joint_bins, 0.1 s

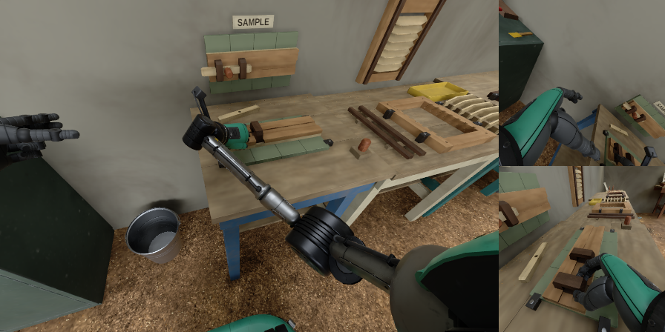R joints 43 -1 -34 79 -33 -97 125, 640 -129 65, 65 1 -76, 2 -100 1, 20, tips 15 30 124, 24 66 125, 7 66 125, -10 43 56, -22 42 51. L joints 7 46 9 133 45 -57 101, 515 219 248, 52 -80 -31, -79 -59 19, 96, tips 15 12 123, 24 -105 124, 6 -106 125, -10 -40 66, -22 -39 60. Torso joints 258. Base. Head -17 40. Camera 127 -24 472, 66 -22 -72, -28 -96 3

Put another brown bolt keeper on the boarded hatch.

128 128 128 129 128 128 128 15 127 121 131 128 132 129 128 131 130 128 128 128 128 128 128 128 128 128 128 128 128 128 255 128 128 128 128 128 128 128 128 128 128 128 128 128 128 128 128 128 128 128 128 128
